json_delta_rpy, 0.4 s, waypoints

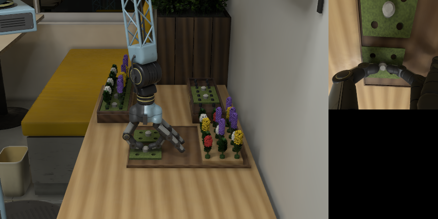R 425 -455 28, 0 0 -100, 87 -50 0, 17, tips 0 -22 158, 30 125 157, 0 18 160, -30 124 157. Base. Camera -223 -1707 780, 46 80 -39, 87 -50 0

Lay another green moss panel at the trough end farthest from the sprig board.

{"arm": {"position": {"x": 0.0, "y": 0.1, "z": 2.6}, "rotation": {"roll": 0.2, "pitch": -0.1, "yaw": 0.7}, "grip": 0.01, "thumb": {"thumb_x": 0.0, "thumb_y": 2.0, "thumb_z": -1.7}, "index": {"index_x": 0.0, "index_y": -7.3, "index_z": 6.3}, "middle": {"middle_x": 0.0, "middle_y": -5.7, "middle_z": -1.6}, "ring": {"ring_x": 0.0, "ring_y": -7.0, "ring_z": 6.0}}, "base": {"forward": 0.2, "left": 0.0, "turn_left": 0.0}}
